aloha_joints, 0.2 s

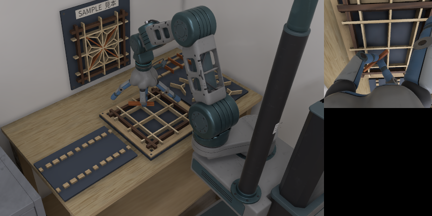R joints -70 69 20 111 2 49 -140, 475 150 880, -2 -3 -100, -75 66 0, 0, tips 0 -10 158, 129 0 133, 0 9 157, -121 0 140. Torso joints 560. Base. Camera -408 785 1759, 59 -49 -64, -60 -80 5
[-1.216, 1.203, 0.354, 1.943, 0.042, 0.863, -2.440, 0.00, 0.000, -0.010, 0.158, 0.129, 0.000, 0.133, 0.000, 0.009, 0.157, -0.121, 0.000, 0.140, 0.560, 0.000, 0.000, 0.000]

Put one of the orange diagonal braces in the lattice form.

[-1.240, 1.194, 0.374, 1.977, 0.051, 0.813, -2.446, 0.00, 0.000, -0.003, 0.154, 0.128, 0.000, 0.133, 0.000, -0.002, 0.151, -0.121, 0.000, 0.140, 0.560, 0.000, 0.000, 0.000]
